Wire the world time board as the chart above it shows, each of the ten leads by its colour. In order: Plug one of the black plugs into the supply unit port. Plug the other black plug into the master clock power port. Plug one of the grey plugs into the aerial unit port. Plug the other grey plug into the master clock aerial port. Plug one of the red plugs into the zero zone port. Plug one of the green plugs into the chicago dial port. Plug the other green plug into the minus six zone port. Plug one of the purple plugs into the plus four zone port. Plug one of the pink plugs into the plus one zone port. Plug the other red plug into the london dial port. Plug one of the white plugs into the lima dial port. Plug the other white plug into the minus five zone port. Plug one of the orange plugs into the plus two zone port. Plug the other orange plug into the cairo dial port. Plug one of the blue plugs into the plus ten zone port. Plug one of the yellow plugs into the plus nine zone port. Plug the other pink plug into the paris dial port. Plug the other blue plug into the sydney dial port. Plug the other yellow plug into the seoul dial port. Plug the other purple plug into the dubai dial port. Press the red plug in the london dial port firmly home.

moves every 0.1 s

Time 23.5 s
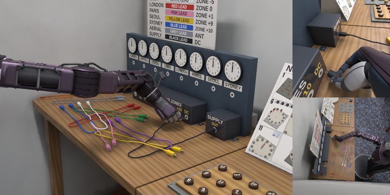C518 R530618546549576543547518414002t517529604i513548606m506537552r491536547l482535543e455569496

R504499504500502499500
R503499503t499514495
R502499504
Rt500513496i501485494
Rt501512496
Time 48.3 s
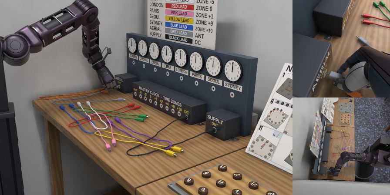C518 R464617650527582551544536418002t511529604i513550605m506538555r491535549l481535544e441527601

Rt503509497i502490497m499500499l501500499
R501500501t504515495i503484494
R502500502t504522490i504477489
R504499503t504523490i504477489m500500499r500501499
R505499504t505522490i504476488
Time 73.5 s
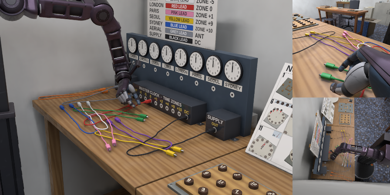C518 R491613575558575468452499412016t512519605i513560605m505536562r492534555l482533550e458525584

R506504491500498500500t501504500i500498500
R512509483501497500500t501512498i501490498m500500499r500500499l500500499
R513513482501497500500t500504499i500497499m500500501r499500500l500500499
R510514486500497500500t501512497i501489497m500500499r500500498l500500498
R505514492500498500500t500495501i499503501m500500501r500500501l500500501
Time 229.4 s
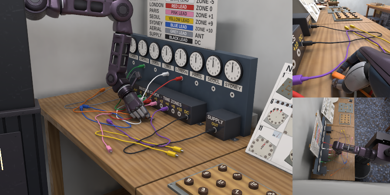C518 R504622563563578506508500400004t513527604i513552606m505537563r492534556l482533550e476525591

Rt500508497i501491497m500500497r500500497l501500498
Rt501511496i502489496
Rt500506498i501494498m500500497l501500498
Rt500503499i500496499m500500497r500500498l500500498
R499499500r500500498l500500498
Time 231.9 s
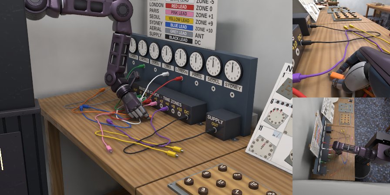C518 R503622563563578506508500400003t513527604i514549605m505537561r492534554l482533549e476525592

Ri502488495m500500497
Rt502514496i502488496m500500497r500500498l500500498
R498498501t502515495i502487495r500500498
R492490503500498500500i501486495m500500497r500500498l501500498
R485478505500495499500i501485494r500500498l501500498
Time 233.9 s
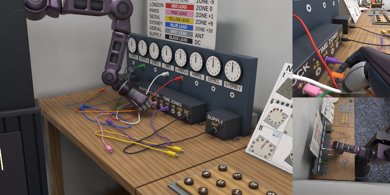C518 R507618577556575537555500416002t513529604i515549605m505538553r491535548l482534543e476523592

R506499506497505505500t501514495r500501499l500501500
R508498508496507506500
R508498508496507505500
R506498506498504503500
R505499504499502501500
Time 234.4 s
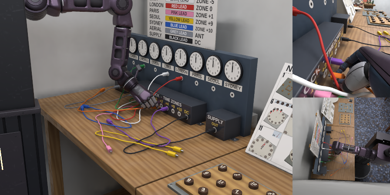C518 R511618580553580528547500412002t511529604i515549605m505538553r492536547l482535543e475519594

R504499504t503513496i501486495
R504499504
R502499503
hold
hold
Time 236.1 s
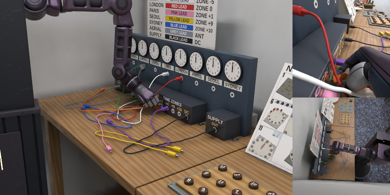C518 R514618582552581527546500411000t502531602i515545604m506538553r492536547l482535543e475519594

hold
R499499500500500500500t514520493i502483492
R497499498t514518494i502486493
R494499496t514517495i501487494
R491500494t514517496
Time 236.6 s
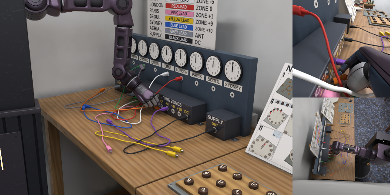C518 R513618582552581527546500411000t500530602i515543604m506538553r491536547l482535543e475519594

R490499494t513516496i501488495
R491499495i499489495
R494499497t511515496i498489495
hold
hold
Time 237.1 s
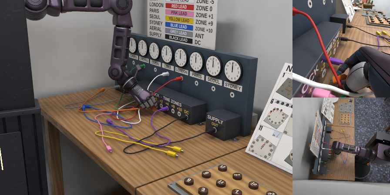C518 R510618579552581527546500411000t503529604i515545605m506538553r491536547l482535543e475519594

hold
R500498499
R501497498t511516496i502488495
R501496498
R501496498
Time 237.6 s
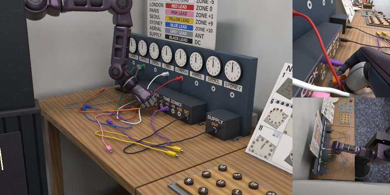C518 R511617579552581527546500411001t503528604i514545605m506538553r492536547l482535543e475518594

Rt510516496
hold
Ri502488495
hold
hold
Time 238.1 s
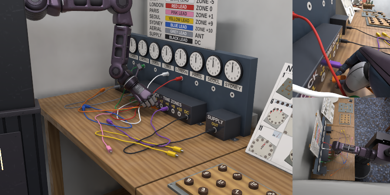C518 R511616578552581527546500411002t505527605i514545605m506538553r492536547l482535543e475517595

R499496501t508515496i501489496
R499494501t508514496i501490496
hold
Ri502490496
R499499500t507513497
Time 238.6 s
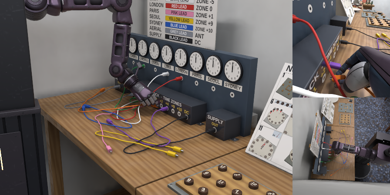C518 R511615579552581527546500411002t507528605i513547606m506538553r492536547l482535543e474516595

hold
hold
R499501501502503497500t506516495i502486495
R498503502503505494500t506517494i502485494
R498504503504507493500
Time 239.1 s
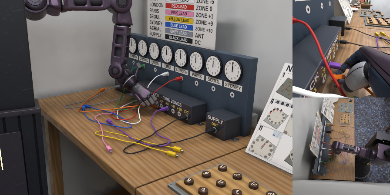C518 R511616579556578527543500410002t508528605i515547606m506538553r492536547l482535543e475518595

R499503503504507493500t506517495i502484494
R501501503
R503500504
R504500504
R504500504
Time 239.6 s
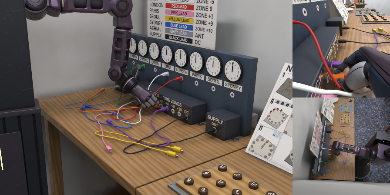C518 R512616580563574526537501407000t508529605i518547606m506538553r491536547l482535543e475520594

hold
hold
hold
hold
hold
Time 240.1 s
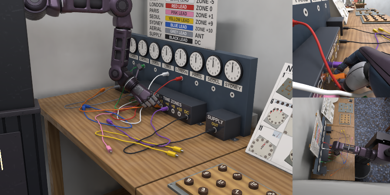C518 R513616581563574526537501407000t507530604i518546606m506538553r491536547l482535543e475520594

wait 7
R501501502
R500502502
R500503502
R500503503
R500503503
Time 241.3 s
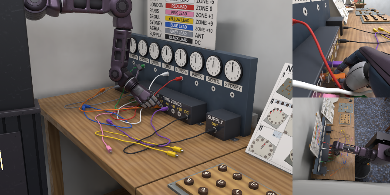C518 R513617581563574525537501407000t507530604i518547606m506538553r491536547l482535543e475521593

hold
hold
hold
hold
R500502504t507522491i499478489
R499503506t508526489i500474486
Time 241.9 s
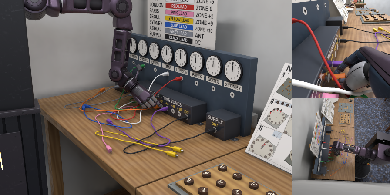C518 R513617581563574525537501407000t507531604i518547606m506538553r491536547l482535543e475521593

R500503507i501473486
R502502507t509526489
R504502507
R505502508
hold
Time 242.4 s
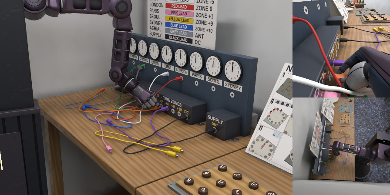C518 R513617582563574525537500407000t504532603i514549607m506538553r491536547l482535543e475522593

hold
hold
R500501503t511522491i505473487
R497499499500500500500t510519493i504475489
R495499497t510518493i504477490
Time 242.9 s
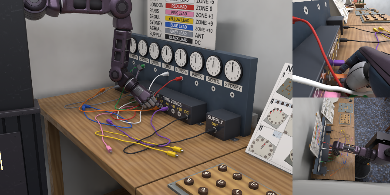C518 R513617582563574525537500407000t505532604i513549607m506538553r491536547l482535543e475521593

R492500496t509518494i503478491
R490499494t509517494
R490499494i503480492
R494499496t510517495i501482493
Rt510516495
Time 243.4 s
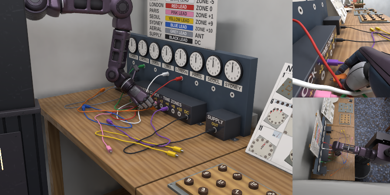C518 R510617580563574525537500407000t504531604i515547606m506538553r491536547l482535543e475521593

Ri503482493
hold
hold
R488491493500502500500t510519494i502481492
R477480486499504500500
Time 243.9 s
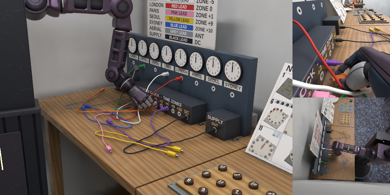C518 R509617579563574525536500407000t504530604i516546606m506538553r491536547l482535543e475520594

R472466483499509501500
R475457483499513501500
R483462478499516501500
R491474470500517502500
R495497459500517502500
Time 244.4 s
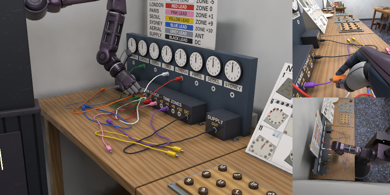C518 R498600567565575510514500401000t504529604i513546606m506538553r491536547l482535543e471504599

R494516452499517502500
R494529453499516502500
R495533460500515502500
R496532474500511501500
R497528486500507501500
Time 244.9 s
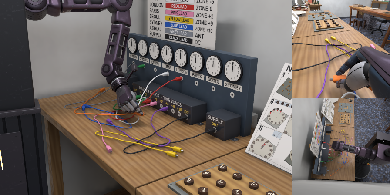C518 R496613545563577492488500401000t504529604i513546606m506538553r491536547l482535543e475519593

R497516495
R498505499
hold
hold
R499505500
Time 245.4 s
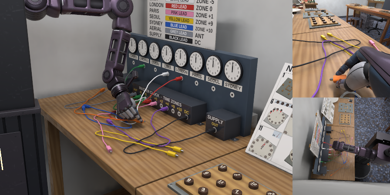C518 R496617544562578491486500401000t504529604i513546606m506538553r491536547l482535543e476522591

R499511500
R499512501
R499510501
hold
hold
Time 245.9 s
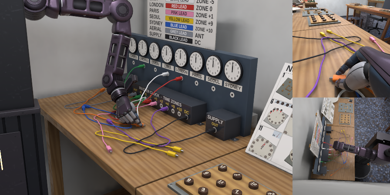C518 R496621544562578491486500401001t506529605i513547606m506538553r491536547l482535543e476526590

hold
Rt505515495i503485494
Rt502505499i501495499
Rt500499500i500501500
Rt500496500i499502499
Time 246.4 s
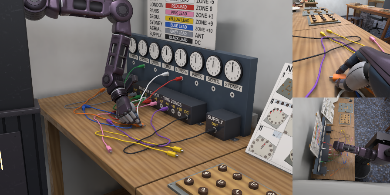C518 R496621544562578491486500401002t507529604i514550607m506538553r491536547l482535543e476526590

Rt500493500i499503499
Rt503485500i498516498m500499504r500499503l500498502
R500503501t505484500i498518497m500500505l500499502
Rt505485500i499511496r500498506l500498505
Rt503490500i500501499m500499504
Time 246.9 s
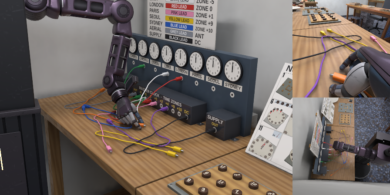C518 R496622544562578491486500401025t513514604i512564604m506538558r492534551l482533547e476527589

Ri501496501m500499504r500500503l500500503
Rt500502500i501496501m500499504r500500503l500500501
Rt499507500i500496500r500500502l500500501
Rt499508500
Ri500499500r500500501l501500501
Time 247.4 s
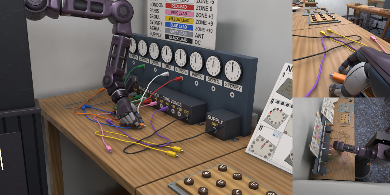C518 R496622544562578491486500401018t513517604i513560605m506536562r492534555l482533549e476527589

Rt499501500i500498500
Rt500505499i501493499m500500499r500500499
Rt500506499i501492499m500500497r500500497l500500498
Rt499500500i500502500m500500501r500500501l500500501
R498497500r500500501l500500501
R494487503m500500502
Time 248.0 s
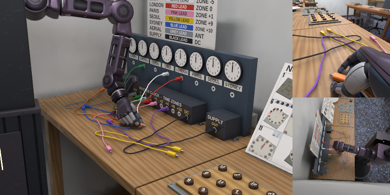C518 R496622544562578491486500401012t513521604i513556605m506536561r492534555l482533549e476527590

R489477506
R483477510
R480483511
R486491508
hold
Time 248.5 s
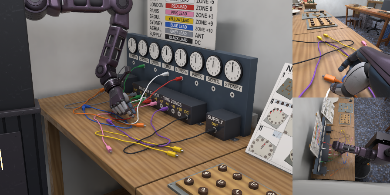C518 R489613548562578491486500401016t512519604i513559605m506536562r492534555l482533550e475519593

hold
R499500500
hold
hold
R498487500
R497477499500498500500
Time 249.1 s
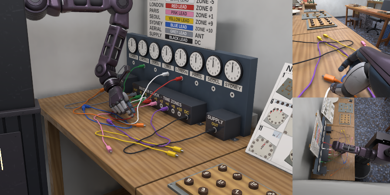C518 R489611548562578491486500401016t512519604i513559605m506536562r492534555l482533550e475517594

R494484500500495499500
R491500500500493499500
R492513501500494500500
R496518500
R498514500
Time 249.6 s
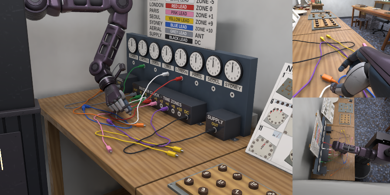C518 R486612548563578496494500400016t512519604i513559605m506536562r492534555l482533550e475519593

hold
hold
hold
R509504496500502500500t501503500i500498500
R517509492500504500500t501508499i501493499m500500498r500500499l500500499
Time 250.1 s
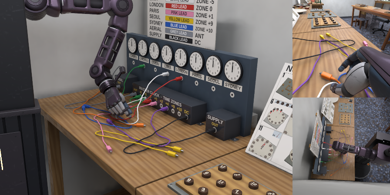C518 R487614548563578496493500400016t512519604i513559605m506536562r492534555l482533550e476521592

R519513491500505500500t500503500i500498500m499500500r500500501l500499500
R514514493500504500500t500507499i500493499m500500499r500500499l500500499
R507514496500503500500t500501500i500499500m500500501r500500501l500500501
R501512499t501506499i501493499m500500499r500500498l500501499
R498508500t500496501i500504501m500500501r500500501l500500501
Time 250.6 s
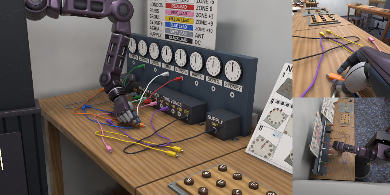C518 R494621544562578492487500401006t513526603i514552604m505536562r492534555l482533550e476526590

Ri499504501
Rr500500501
Ri499502500
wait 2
R500500500t500506500i500496500
hold
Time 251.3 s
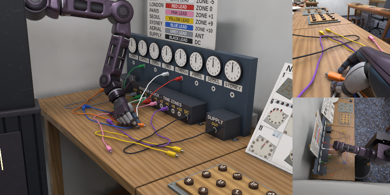C518 R493622544562578492487500401012t513522604i513556605m505536562r492534556l482533550e476527589

R500500500i500495500
R500500500t500505500i501495500
Ri501495500
Rt499500500i500499500
Rt500505498i501494498m500500499r500500499l501500499
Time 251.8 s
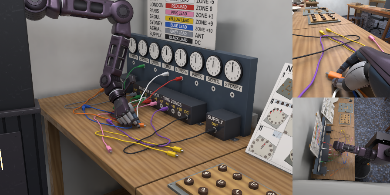C518 R494622544562578492487500401003t513528605i513551606m505536562r492534556l482533550e476527589

Rt500510496i501490496m500500497r500500497l501500498
Rt501511496i502489496
R500492501500499500500t500506498i501495498m500500497l501500498
R501478502500498500500t500506498m500500497r500500498l500500498
R505465509500492500500r500500498
